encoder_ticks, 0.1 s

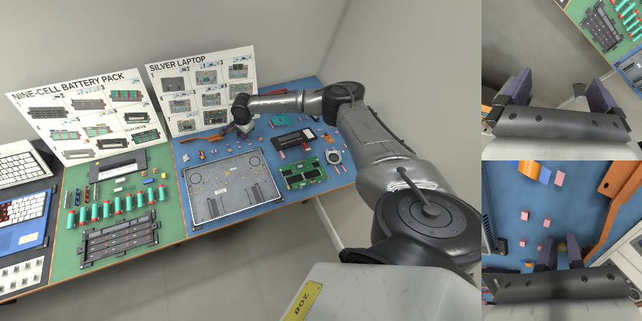R joints 61 56 -84 80 77 -69 -66, 532 -422 13, 0 0 -100, 100 2 0, 20. L joints 125 60 -112 93 107 -98 31, 511 403 417, 0 0 -100, 0 -100 0, 94. Torso joints 384. Base. Head -48 62. Camera 203 -48 695, 31 -35 -88, -74 -67 0
2739,2682,1090,2956,2924,1261,1301,20,3470,2730,777,3108,3270,932,2403,94,384,0,0,2048,1502,2753

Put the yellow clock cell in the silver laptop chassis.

2763,2703,1103,3009,2927,1221,1335,17,3470,2730,777,3109,3270,932,2403,94,384,0,0,2048,1503,2753
